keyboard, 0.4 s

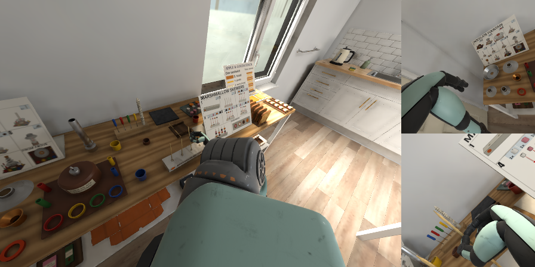R -13 493 482, -99 -4 -15, -15 10 98, 0, tips 15 32 90, 16 43 92, 5 37 55. L -397 98 -112, 0 100 0, 95 0 -30, 81, tips 13 10 103, 18 -89 104, 3 -90 105. Base. Head -73 42. Camera 617, 7 69 72, 100 -10 0

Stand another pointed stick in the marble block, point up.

R> a2 f4 w1
